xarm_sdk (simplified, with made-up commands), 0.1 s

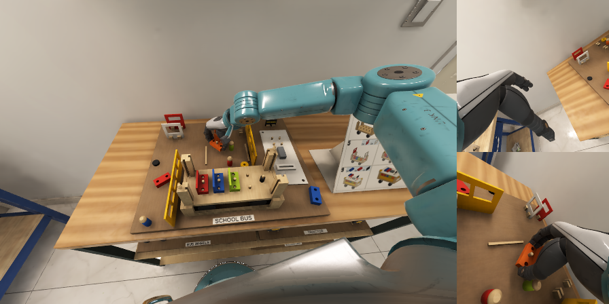R 546 -93 62, 2 1 -100, 85 53 2, 51, tips 15 12 124, 24 78 125, 7 78 125. L 404 367 392, 0 0 -100, -100 0 0, 96, tips 15 12 123, 21 -106 124, 4 -106 125. Base. Head -16 50. Camera 152 -22 483, 62 -18 -77, -28 -96 0
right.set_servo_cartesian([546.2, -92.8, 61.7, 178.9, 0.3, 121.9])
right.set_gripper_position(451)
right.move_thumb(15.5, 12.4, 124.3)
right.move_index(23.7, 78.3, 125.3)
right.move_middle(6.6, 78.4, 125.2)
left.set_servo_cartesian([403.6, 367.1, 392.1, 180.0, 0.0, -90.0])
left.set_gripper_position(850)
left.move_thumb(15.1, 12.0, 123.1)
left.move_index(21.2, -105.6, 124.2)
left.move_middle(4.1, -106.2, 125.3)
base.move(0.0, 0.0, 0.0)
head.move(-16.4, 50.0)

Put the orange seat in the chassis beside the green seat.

right.set_servo_cartesian([531.5, -96.4, 95.6, 178.9, 0.3, 131.8])
right.set_gripper_position(322)
right.move_thumb(15.5, 29.4, 122.3)
right.move_index(22.9, 69.6, 124.3)
right.move_middle(6.4, 69.8, 123.3)
left.set_servo_cartesian([403.5, 367.0, 392.2, 180.0, 0.0, -90.0])
base.move(-0.2, -0.2, 0.0)
head.move(-16.2, 49.9)
